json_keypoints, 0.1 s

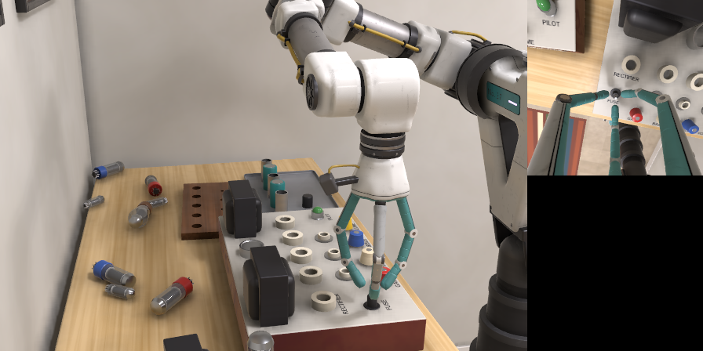R 353 193 104, 0 0 -100, -23 -97 0, 27, tips 0 -20 200, 17 10 199, -17 10 200. Base. Camera 599 983 570, -10 -93 -34, -99 11 -1
{"arm": {"points": [353.2, 193.3, 224.0, 358.6, 215.9, 104.0, 347.9, 170.3, 104.1], "thumb": [0.0, -20.1, 199.8], "index": [17.3, 9.7, 199.4], "middle": [-16.9, 9.8, 199.9]}, "base": [0.0, 0.0, 0.000]}

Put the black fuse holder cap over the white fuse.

{"arm": {"points": [354.2, 164.7, 251.3, 356.5, 191.1, 131.2, 351.7, 137.8, 131.3], "thumb": [0.0, -23.3, 199.8], "index": [20.3, 11.8, 199.3], "middle": [-19.6, 11.9, 199.9]}, "base": [0.0, 0.1, 0.000]}
